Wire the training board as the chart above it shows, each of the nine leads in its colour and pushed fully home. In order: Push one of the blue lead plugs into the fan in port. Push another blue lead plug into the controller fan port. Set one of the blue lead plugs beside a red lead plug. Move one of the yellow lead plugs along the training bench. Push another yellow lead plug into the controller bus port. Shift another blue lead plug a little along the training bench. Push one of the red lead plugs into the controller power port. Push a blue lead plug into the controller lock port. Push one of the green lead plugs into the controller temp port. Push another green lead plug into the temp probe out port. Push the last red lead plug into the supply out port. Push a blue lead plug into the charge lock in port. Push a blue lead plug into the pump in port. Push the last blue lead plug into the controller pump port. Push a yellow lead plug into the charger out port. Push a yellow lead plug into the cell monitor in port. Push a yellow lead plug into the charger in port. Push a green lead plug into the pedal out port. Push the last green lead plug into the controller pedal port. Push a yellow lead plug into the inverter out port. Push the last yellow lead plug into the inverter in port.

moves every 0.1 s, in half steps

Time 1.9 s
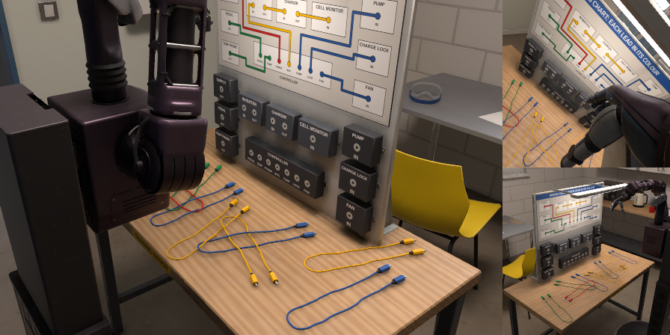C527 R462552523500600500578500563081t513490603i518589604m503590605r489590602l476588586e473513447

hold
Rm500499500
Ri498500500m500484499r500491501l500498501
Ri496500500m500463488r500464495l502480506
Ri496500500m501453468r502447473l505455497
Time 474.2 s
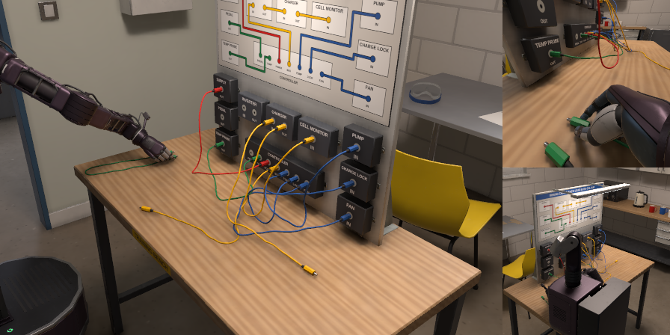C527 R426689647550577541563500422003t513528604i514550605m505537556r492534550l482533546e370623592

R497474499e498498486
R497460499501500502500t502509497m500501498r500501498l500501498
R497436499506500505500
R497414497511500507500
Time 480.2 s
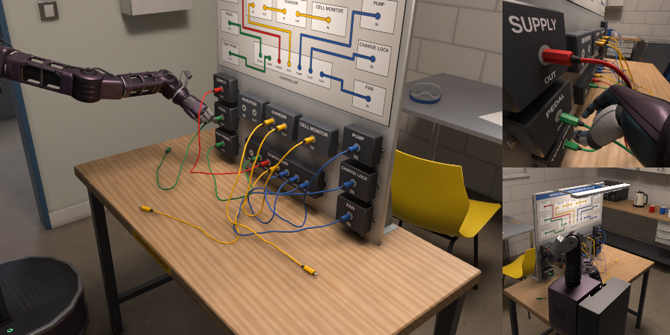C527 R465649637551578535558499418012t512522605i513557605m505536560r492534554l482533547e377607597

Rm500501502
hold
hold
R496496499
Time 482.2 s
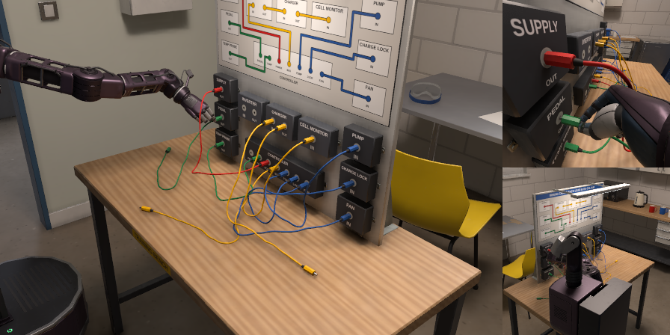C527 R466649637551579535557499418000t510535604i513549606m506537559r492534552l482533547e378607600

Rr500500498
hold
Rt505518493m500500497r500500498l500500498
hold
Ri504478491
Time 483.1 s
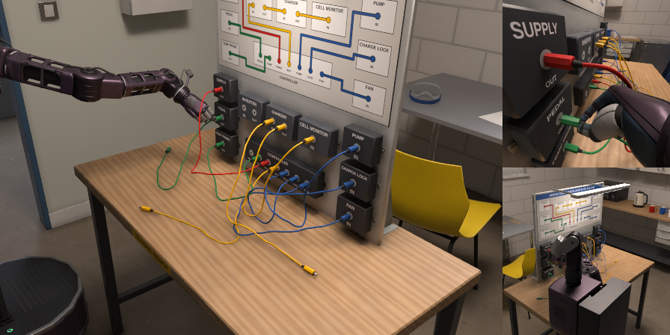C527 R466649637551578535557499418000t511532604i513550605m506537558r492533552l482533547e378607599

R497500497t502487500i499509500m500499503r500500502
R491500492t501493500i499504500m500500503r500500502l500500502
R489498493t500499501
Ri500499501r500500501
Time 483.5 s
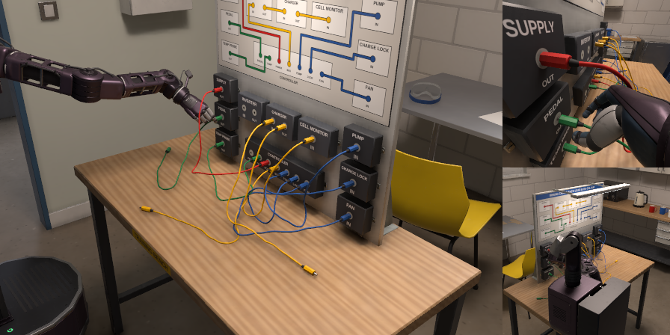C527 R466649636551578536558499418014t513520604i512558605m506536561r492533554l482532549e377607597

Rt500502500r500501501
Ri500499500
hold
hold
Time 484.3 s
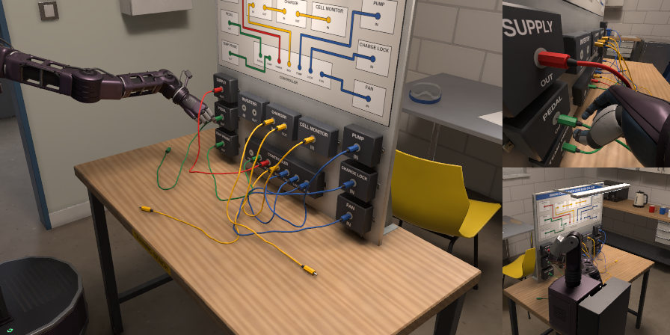C527 R466649636551578535558499418009t513524604i513554605m506536562r492534555l482532550e377607597

Rt500504500i501495500
Rt500503500i501495500
R496498501t499504500i500495500
R498498507i500495500
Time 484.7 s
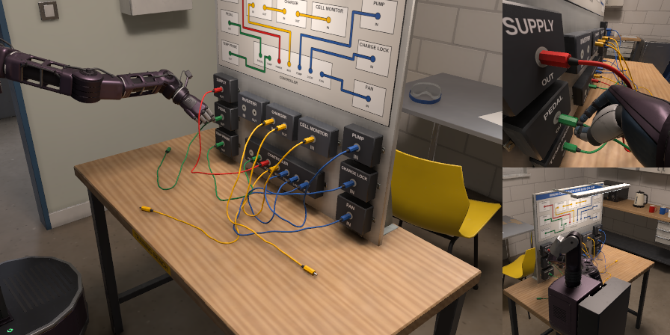C527 R466649636551578535558499418001t513528604i514548606m506536562r492534555l482532550e377607597

R500498513t500504500i501495500
R502496514t500504500i500497500
R505496515t501504500i500499499
R507496517t502505498i502490496
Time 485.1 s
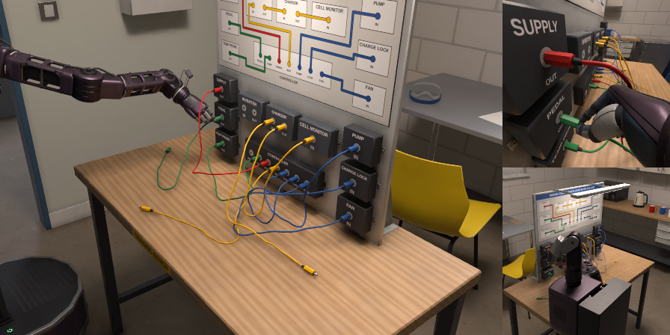C527 R466649637551579535557499418000t511531605i513548607m506536562r492534555l482532550e377607599

R510498520t503511496i503483493m500500498r500500498l500501498
Rt504517493i504479491m500500497l501500498
Rt503520493i504479491r500500497l501500498
R505500515502498499500m500500497l501500498
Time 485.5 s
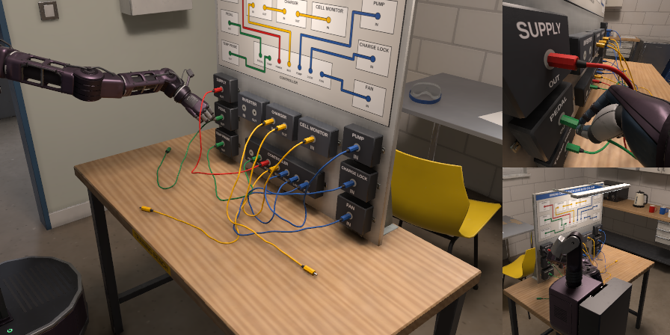C527 R467648638551579535557499418000t512531604i514544606m506536559r492534553l483533548e378607601

Rt502514495i503485494r500500498
Rt502508497i502489496m500500497r500500498l500500498
hold
Rm500501500r499501499l500501499
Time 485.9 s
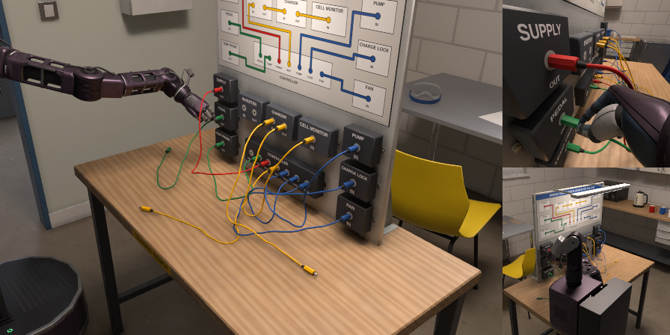C527 R467648638551578535557499418000t511532604i513546606m506536556r492534550l482533546e378607601

Rt502508498r499501500l500501500
hold
Rm500500501r500500501l500500501
Ri502488496
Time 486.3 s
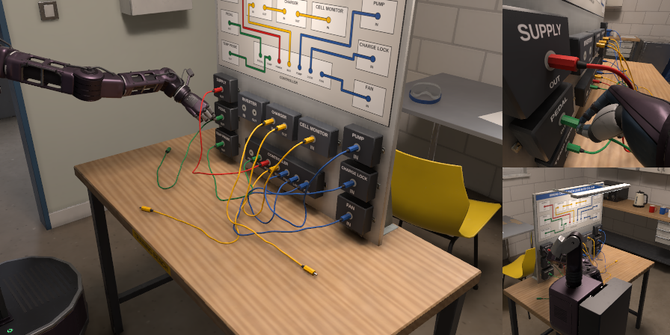C527 R467648638551578535557499418000t511532604i513546606m506537557r491534551l482534546e378607601

R501502510t502504499i502493498m500499502r500500501l500500501
R499500504t501496500i500503500m500499503r500500502l501499502e501492491
R498500501t501489500i499511499m500500504r500500504l500499503
R496498499t501488500i499513499m499500504
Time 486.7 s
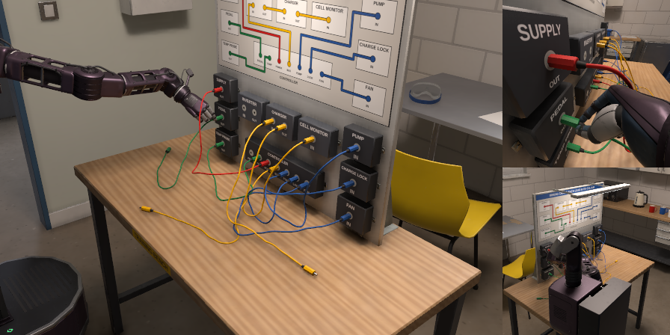C527 R467648638551578536558500418002t512528604i513550606m506536560r492534553l482533548e378606600

R479492488i499511498m500500502
R458484471503500501500t500496500i500505499m500500501r500500501l501500501
R434476456505500503500t500499500i500501500
R419470450508500504500i500499501
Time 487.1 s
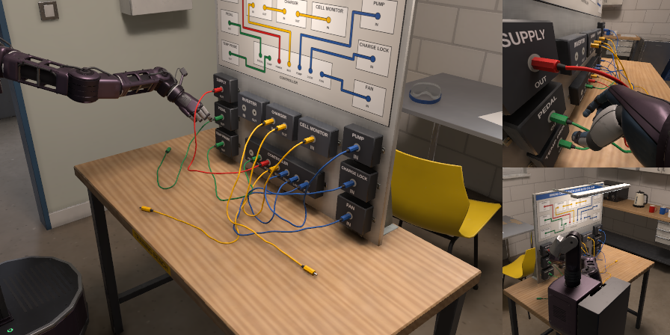C527 R460646634551578537558501418016t513520604i513560605m506536562r492534555l482533550e377605589

R410470453509496508500
R403472459511492509500
R402486480511480509500
R403502505511464509500
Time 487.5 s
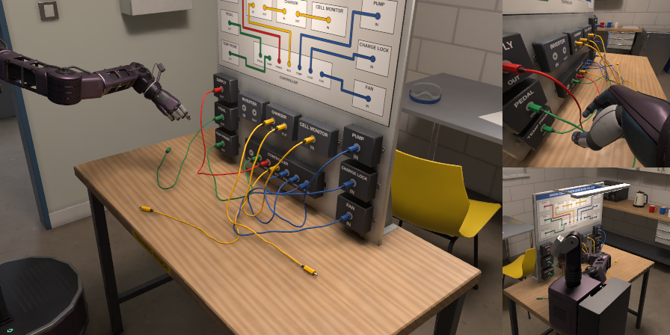C527 R442641626545577545562509422016t513520605i513559606m506536562r492534555l482533550e370599569

R411520530511452509500
R419530544509446510500
R424534553509442510500
R427536554507442510500
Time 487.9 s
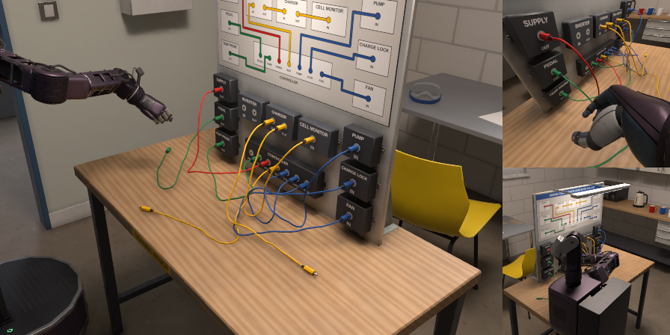C527 R425646634522576561584518448015t513520605i513559606m506536562r492534555l482533550e365596560

R434544556507444508500
R442556556504448505500
R467574550501462497500e512530524
R493588544499476490500e518542538
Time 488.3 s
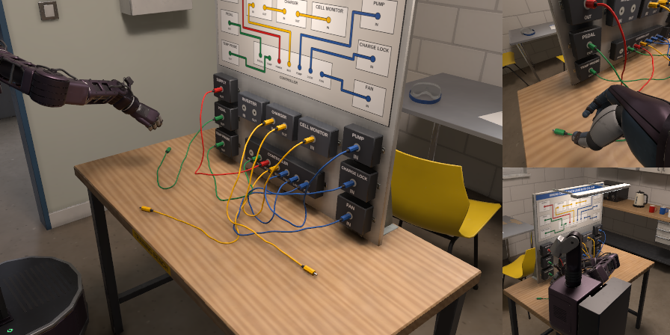C527 R414657644498575567595521479015t513520605i513559606m506536562r492534555l482533550e366599561

R512596538498488486500
R521594533497496484500
R518580526498500486500
R514562519498502488500
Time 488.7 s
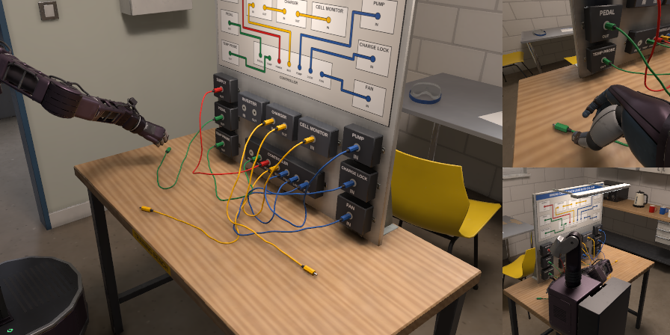C527 R417675651501576565598512484015t513520605i513559606m506536562r492534555l482533550e368610571

R507536510
hold
R499500503499500498500
hold
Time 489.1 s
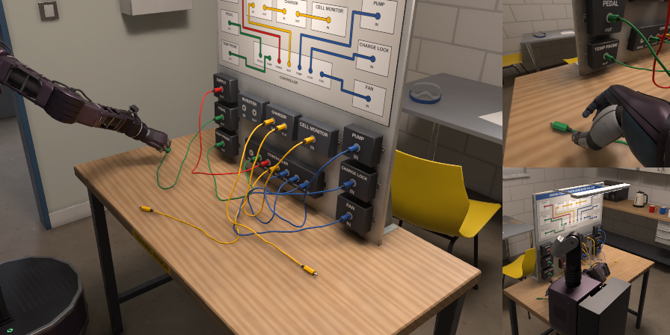C527 R419680652504576565598509483015t513520605i513559606m506536562r492534555l482533550e368614573

hold
R503508518499500496500
R505518536498500492500
R507530550496500489500
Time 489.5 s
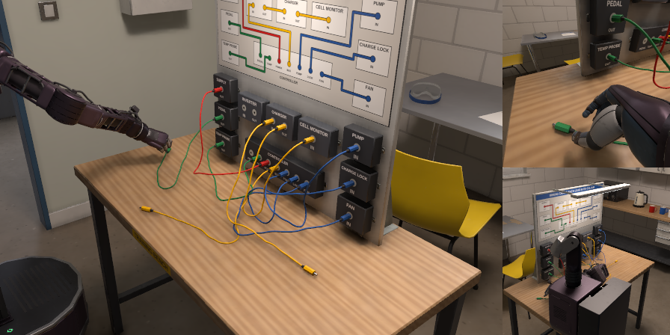C527 R419682655506576565598506484015t513520605i513559606m506536562r492534555l482533550e368617576

R508538552496500489500
R506538540499500490500
R503532524
R499520509499500498500
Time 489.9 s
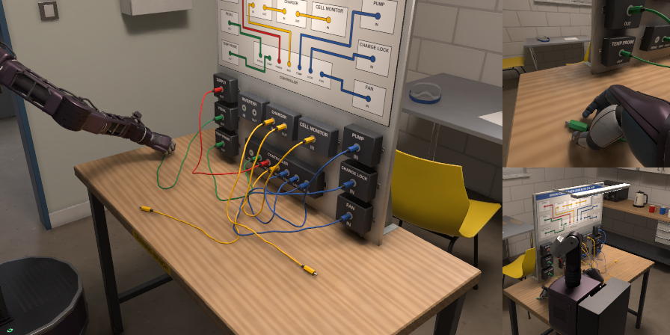C527 R421689663510576564599500484015t513520605i513559606m506536562r492534555l482533550e368625585

hold
hold
hold
Rt499505500i500494500
hold
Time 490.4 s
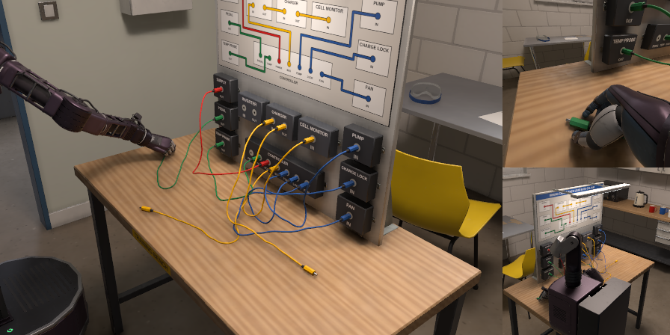C527 R421690663510577563599500484014t513521605i513558606m506536562r492534555l482533550e367625586

Ri500493500
Rt499504500i500493500
Rt500505500i501493500
Ri501492500
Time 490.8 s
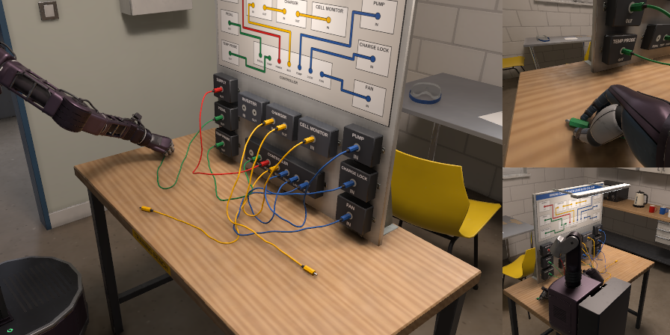C527 R421690663510577563599500484005t513526605i513550606m505536562r492534555l482533550e367625586

Rt500501500i501496499
Rt500510497i502488496m500500499r500500499l500500499
Rt501519493i503480491m500500497r500500497l500500498
Rt502525489i504476487
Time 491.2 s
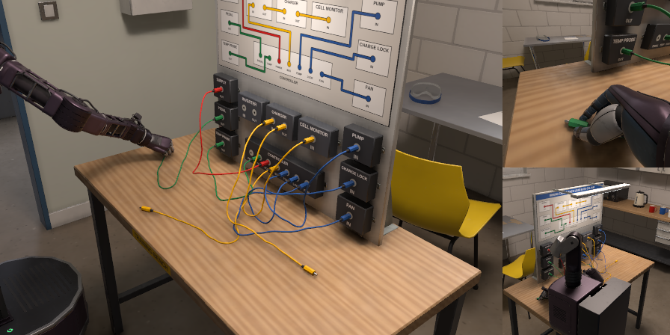C527 R421690663510577563599500484003t514527605i515548606m506536561r492534554l482533549e367625585

Rt501521492i502480490m500500497l501500498
Rt501513495i500487494m500500497r500500498l501500498
Rt501510497i500489496r500500498
R500496500t501511497m500500497r500500498l500500498
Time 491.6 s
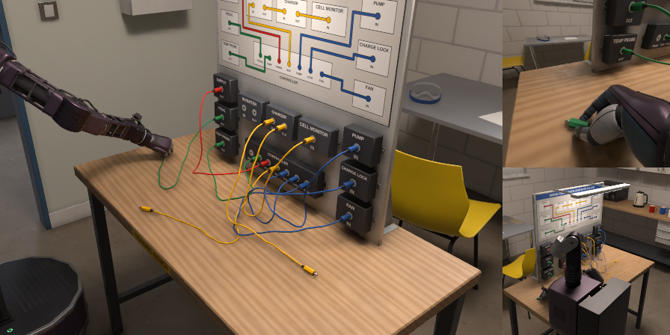C527 R421690663510577563599500484003t513527604i513548606m506537558r492534552l483533547e367625586

R498492501r500500498l500500498
R496486499m500500497r500500498
R495480497
R494468495m500500498r500501498l500501499
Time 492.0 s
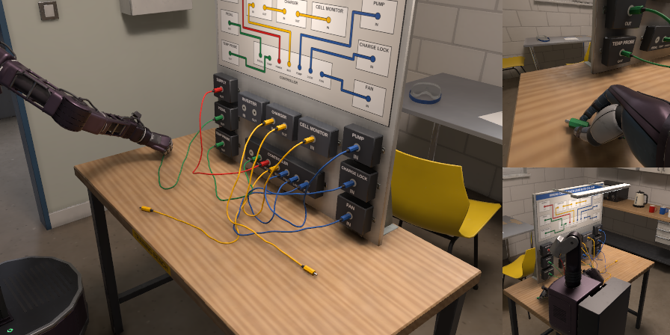C527 R420688663510577563599500484003t513527605i513548606m506537554r492534549l482533545e368624584

R491454492e509466476
R488432483501500504500
R487412473502500508500m500501499r500501499l500501499
R489400464501500510500t501514496i502486495
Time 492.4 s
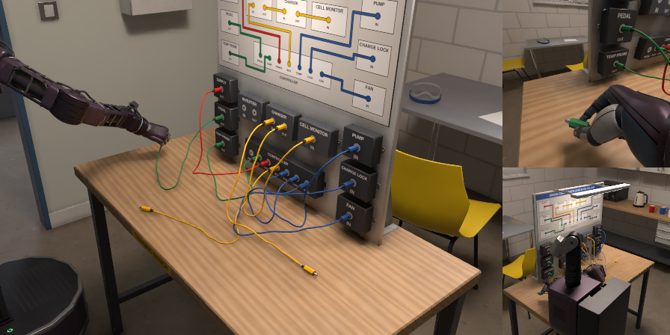C527 R419676660509576564599502484003t513527605i513548606m506537553r492535548l482534544e369616578

R489396457502498512500t501516494i503484493
R490396455502498514500t502518493i504482492r499501499
R491398457502498514500t502520492i504480491
R493396456502500514500t503523491i505478490
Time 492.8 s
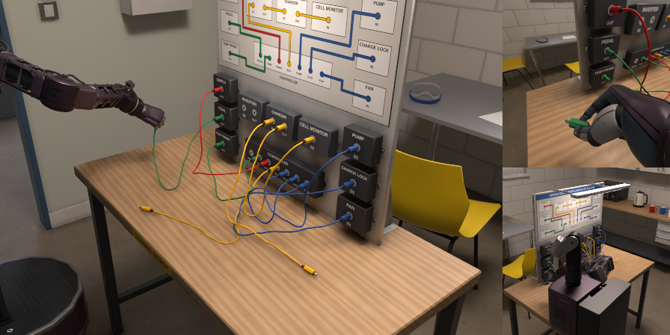C527 R417656651502576565598511484003t513527604i513548606m506538553r491536547l482535543e368602566

R491398457502500514500t503524490i505477489
R492408461502500512500
R492424467503498510500t503523490
R496452480502498506500
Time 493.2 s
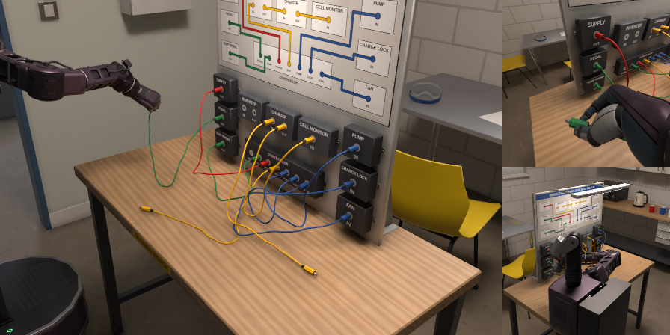C527 R415638643496575566597519484003t513528604i513548606m506538553r491536547l482535543e364592558

R498480492t502520493i504480491
Rt501512496i502486495
Rt501510497i502489496
hold
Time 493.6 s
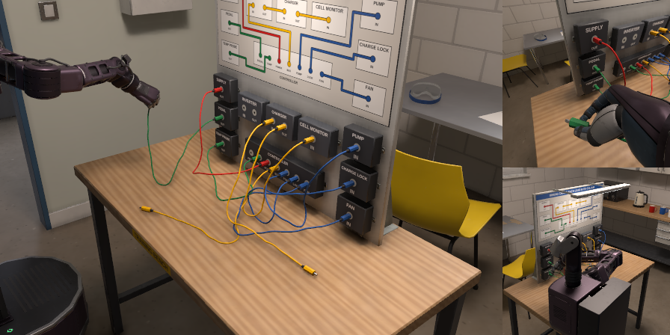C527 R415636642495575566597520485003t513527604i513548606m506538553r491536547l482535543e363591557

hold
hold
R499500504
hold
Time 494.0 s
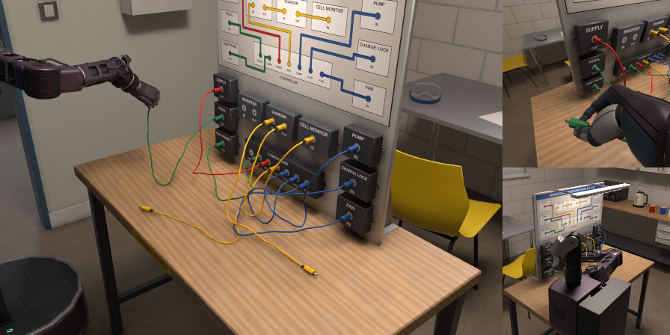C527 R415636642495575566597520485004t513527604i513548606m506538553r491536547l482535543e363591557

hold
hold
R498500501
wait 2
B499495503
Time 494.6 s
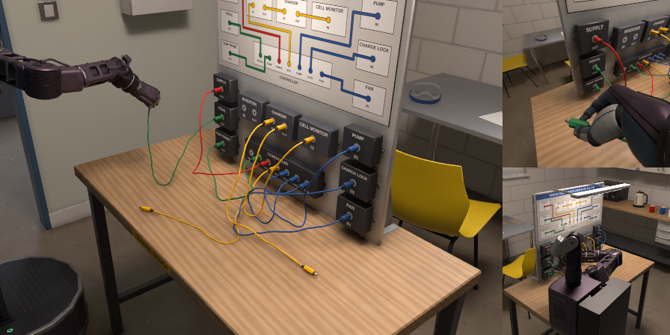C527 R416636642495575566597520485004t513527604i513548606m506538553r491536547l482535543e363591557

B496485508
B493473514
B490462519
B488455523
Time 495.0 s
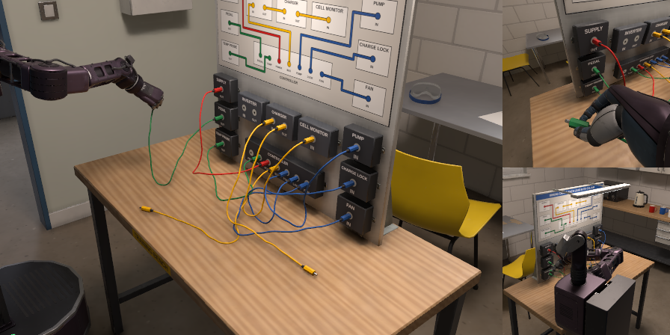C527 R420636639493575566597519488004t513527604i513548606m506538553r491536547l482535543e371591551

B487450526
B487447528
B487448527
B487451525
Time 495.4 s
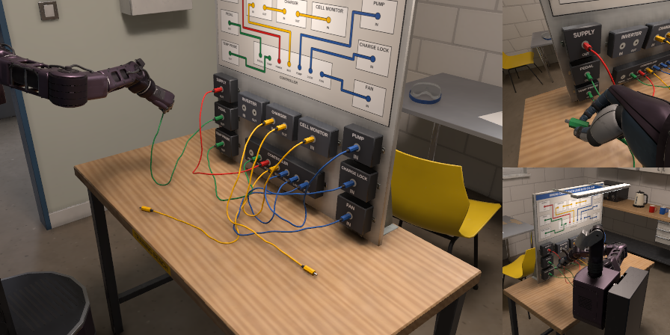C527 R429636631487575565598520496004t513527604i513548606m506538553r491536547l482535543e387591540

B489458522
R497498503 B491466518
B494477512
B497489506
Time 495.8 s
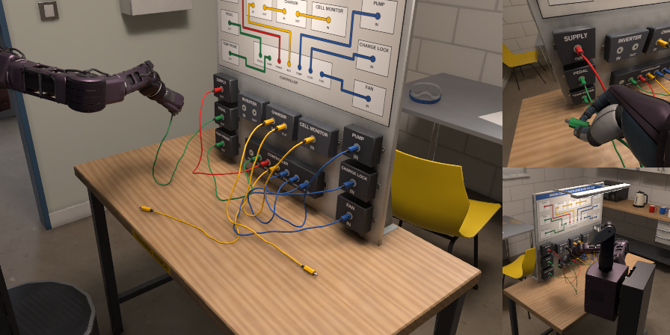C527 R436636626484575564598520502004t513527604i513548606m506538553r491536547l482535543e399592534

hold
hold
hold
hold
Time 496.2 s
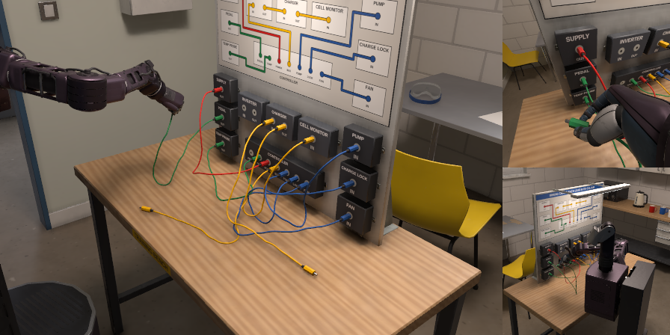C527 R436636627484575564598519502004t513527604i513548606m506538553r491536547l482535543e400592534

hold
hold
hold
R504498486499512504500
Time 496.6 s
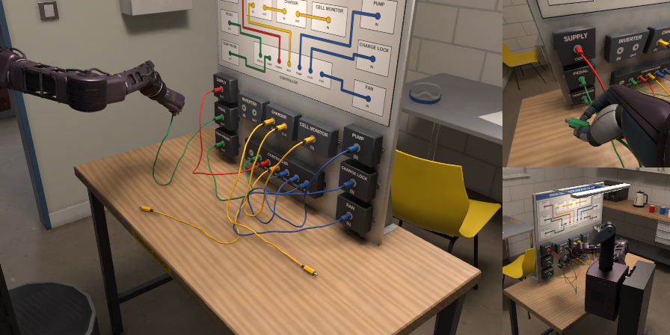C527 R436636626484575564598520502004t513527604i513548606m506538553r491536547l482535543e399591533

R515498466500528508500
R523500447502542512500t502511496
R527500437502550514500
R527498431503554516500
